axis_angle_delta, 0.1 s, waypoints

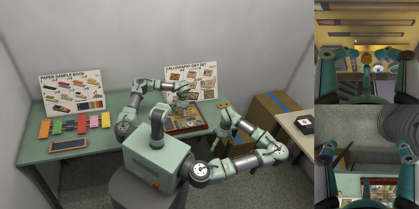R 402 -203 109, 0 0 -100, -32 95 0, 142, tips 0 -82 147, 71 41 147, -71 41 147. L 533 131 58, 0 -1 -100, 98 -20 0, 41, tips 0 29 132, 25 -13 133, -25 -14 133. Base. Camera -493 -338 1159, 62 41 -67, 56 -83 1

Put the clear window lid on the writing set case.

right position: 0.0 0.0 0.0; rotation: 0.12 0.16 -0.98 0.8
left position: -0.1 0.0 1.8; rotation: 0.98 -0.03 -0.21 0.4; gripper: 4.6; thumb: 0.0 0.2 0.0; index: 0.2 -0.3 0.0; middle: -0.2 -0.1 0.0
base: 0.0 0.0 0.0
